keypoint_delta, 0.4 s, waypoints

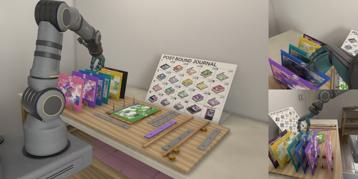R -195 229 1149, -38 89 24, 63 6 77, 17, tips 13 24 105, 18 54 105, 4 54 105. Base. Camera 1254, 1 28 96, 100 -5 0

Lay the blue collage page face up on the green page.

R499536495499498502499498502t500500500i500500500m500500500 B500500500
